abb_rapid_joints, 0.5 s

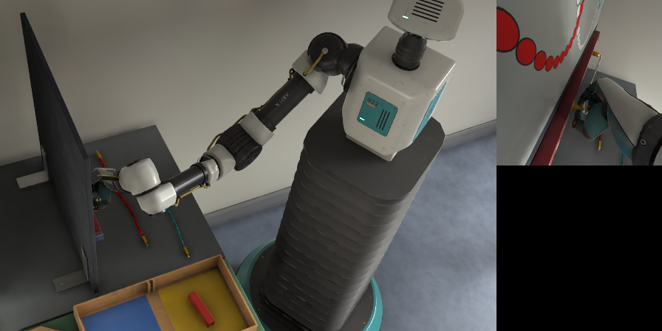R joints 44 15 59 -28 -95 115, 576 -487 213, 40 -14 -91, -50 -86 -8, 2, tips 16 34 107, 18 57 109, 7 45 63, -10 43 56, -22 41 51. Torso joints 392. Base. Camera 1317 264 1681, -58 -27 -77, -56 82 13
MoveAbsJ [44.5,14.9,59.4,-27.9,-94.8,114.9], vmax, fine, tool0;
g_MoveTo 1.8;
Set_thumb [16.4,34.0,107.1];
Set_index [18.5,56.6,108.7];
Set_middle [6.7,44.8,62.5];
Set_ring [-9.8,43.1,55.7];
Set_little [-21.8,41.3,51.2];
Set_torso [391.5];
Set_base [0.0,0.0,0.0];

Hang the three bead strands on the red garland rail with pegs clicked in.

MoveAbsJ [41.8,15.1,67.7,-27.7,-100.0,112.8], vmax, fine, tool0;
g_MoveTo 17.2;
Set_thumb [16.9,24.0,107.7];
Set_index [17.3,68.7,108.0];
Set_middle [6.7,43.3,68.0];
Set_ring [-9.8,41.6,59.7];
Set_little [-21.8,40.3,53.7];
